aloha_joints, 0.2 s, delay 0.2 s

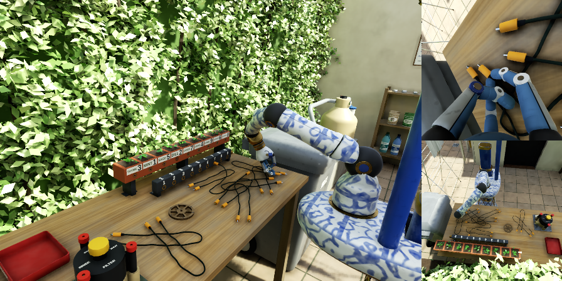R joints -10 67 -49 80 22 73 -59, 458 -223 18, -51 -20 -84, 78 32 -54, 15, tips 0 29 102, 10 1 144, -8 2 143. Torso joints 485. Base. Camera -16 976 602, 56 -76 -32, -79 -61 4
[-0.180, 1.161, -0.862, 1.391, 0.379, 1.278, -1.025, 0.11, 0.000, 0.029, 0.102, 0.010, 0.001, 0.144, -0.008, 0.002, 0.143, 0.485, 0.000, 0.000, 0.000]

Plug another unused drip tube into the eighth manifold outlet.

[-0.377, 1.096, -0.917, 1.477, 0.176, 1.153, -1.117, 0.00, 0.000, 0.029, 0.102, -0.004, 0.000, 0.138, 0.005, 0.000, 0.136, 0.485, 0.000, 0.000, 0.000]
